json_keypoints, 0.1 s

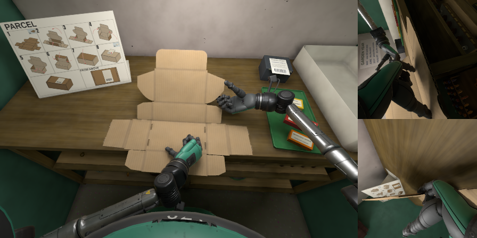R 542 -116 116, 9 92 38, 24 35 -91, 66, tips 15 -12 123, 17 94 126, 6 44 74, -10 40 66, -21 39 60. L 370 3 11, 77 33 -55, -39 92 0, 73, tips 15 14 122, 15 -105 124, 6 -44 75, -10 -40 66, -21 -39 60. Base. Head 3 50. Camera 106 4 541, 58 4 -81, 6 -100 0
{"right": {"points": [530.6, -226.2, 70.3, 531.5, -130.9, 155.1, 552.2, -100.7, 77.0], "thumb": [15.4, -12.1, 123.0], "index": [16.8, 94.5, 126.4], "middle": [6.2, 43.8, 74.5], "ring": [-10.0, 40.5, 66.0], "little": [-21.1, 38.9, 59.7]}, "left": {"points": [278.1, -36.4, 76.3, 352.0, 46.3, 10.9, 388.8, -39.5, 10.7], "thumb": [15.2, 14.1, 122.2], "index": [14.7, -104.7, 123.6], "middle": [6.1, -43.8, 74.6], "ring": [-10.1, -40.3, 66.3], "little": [-21.4, -38.8, 59.8]}, "base": [0.0, 0.0, 0.000], "head": [0.056, 0.879]}

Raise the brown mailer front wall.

{"right": {"points": [523.3, -231.2, 79.6, 493.2, -131.1, 152.1, 535.2, -104.5, 83.5], "thumb": [15.4, -12.0, 123.0], "index": [14.8, 91.5, 126.4], "middle": [6.4, 43.7, 75.2], "ring": [-10.3, 40.4, 66.6], "little": [-21.2, 38.7, 59.7]}, "left": {"points": [276.9, -35.3, 67.0, 351.9, 41.9, 1.1, 382.7, -29.9, -1.7], "thumb": [24.2, 9.1, 124.2], "index": [26.4, -91.2, 127.4], "middle": [5.9, -43.6, 75.1], "ring": [-9.9, -40.0, 66.6], "little": [-21.2, -38.8, 60.1]}, "base": [-0.2, -0.1, 0.000]}
